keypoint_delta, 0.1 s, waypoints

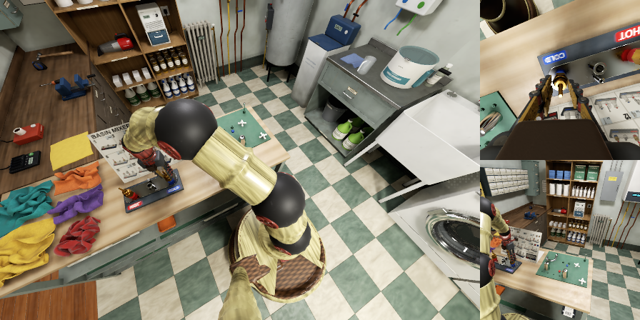R -382 757 351, 1 100 0, -98 1 -19, 36. Base. Camera 860, 0 87 50, 100 -1 0

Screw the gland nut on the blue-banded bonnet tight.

R499500500478501499521501500 B500500500
